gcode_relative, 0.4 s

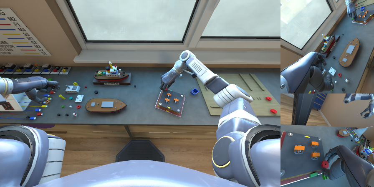R 517 -187 55, 1 -1 -100, -51 86 -1, 23, tips 14 29 124, 24 67 124, 6 67 125, -10 40 64, -22 40 58. L 344 421 232, 0 -1 -100, -88 48 0, 21, tips 17 -22 107, 17 -72 108, 6 -43 74, -10 -40 66, -21 -39 60. Base. Head 0 57. Camera 103 2 631, 54 0 -84, 0 -100 0

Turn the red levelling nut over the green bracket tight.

T1 G91 G1 X-0.3 Y-1.3 Z-0.1 A0.1 B-0.2 C-47.6 S7.1
T1 M100 (thumb) 0.9 2.1 -0.5
T1 M100 (index) -0.9 -2.9 0.1
T1 M100 (middle) 0.0 -1.4 0.1
T1 M100 (ring) 0.1 0.0 -3.9
T1 M100 (little) 0.8 1.0 -1.6
T2 G91 G1 X-0.3 Y-0.6 Z0.4 A0.0 B0.0 C0.0 S20.6
